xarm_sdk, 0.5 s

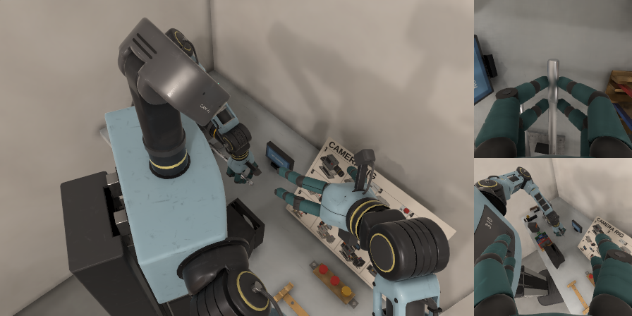R 282 -106 587, 4 84 -54, 96 -18 -22, 112, tips 19 -66 131, 19 66 131, -19 66 131, -19 -66 131. L 311 294 75, 13 5 -99, -93 -33 -14, 8, tips 18 12 130, 19 -12 130, -19 -12 130, -19 12 130. Base. Camera 19 -397 1113, 23 58 -78, 93 -36 0
right.set_servo_cartesian([281.7, -106.3, 586.5, -158.1, -54.7, 61.3])
right.set_gripper_position(850)
right.move_thumb(18.6, -65.8, 131.2)
right.move_index(18.6, 65.7, 131.2)
right.move_middle(-18.6, 65.7, 131.2)
right.move_ring(-18.6, -65.7, 131.2)
left.set_servo_cartesian([311.4, 294.0, 75.2, -171.9, 0.1, -70.3])
left.set_gripper_position(58)
left.move_thumb(18.4, 12.1, 129.9)
left.move_index(18.6, -11.7, 130.4)
left.move_middle(-18.6, -11.9, 130.0)
left.move_ring(-18.6, 12.1, 130.2)
base.move(0.0, 0.0, 0.0)

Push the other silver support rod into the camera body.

right.set_servo_cartesian([281.2, -106.0, 586.7, -158.2, -54.7, 61.4])
left.set_servo_cartesian([294.1, 343.7, 74.2, -171.6, -0.2, -70.6])
left.set_gripper_position(0)
left.move_thumb(18.4, -13.1, 116.6)
left.move_index(18.6, 28.2, 98.5)
left.move_middle(-18.6, 25.5, 102.0)
left.move_ring(-18.6, -26.1, 103.1)
base.move(0.0, -0.1, 0.0)
